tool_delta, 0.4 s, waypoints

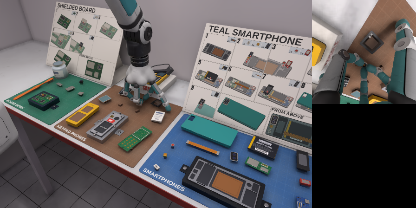R -57 461 666, 0 100 0, -77 0 -64, 11, tips 0 -13 133, 104 -34 137, 8 11 133, -8 11 133, -108 -35 134. Camera 472, -1 58 81, 100 1 0

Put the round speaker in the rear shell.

R511535473500500544497t500501499i500500500m499498500r501499499l501500501
